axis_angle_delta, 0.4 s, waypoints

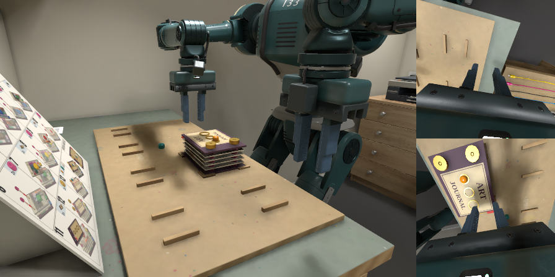R 402 33 929, 1 0 -100, 100 -1 1, 32. L 366 400 942, 0 -1 -100, 1 100 -1, 34. Base. Camera 664 649 1097, -42 -85 -32, -90 45 -1

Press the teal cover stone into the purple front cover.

right position: 5.8 -11.0 -5.5; rotation: -0.52 0.36 0.77 0.8
left position: 0.0 0.0 0.0; rotation: 0.78 0.04 -0.63 0.1; gripper: 3.4
base: 0.0 0.0 0.0
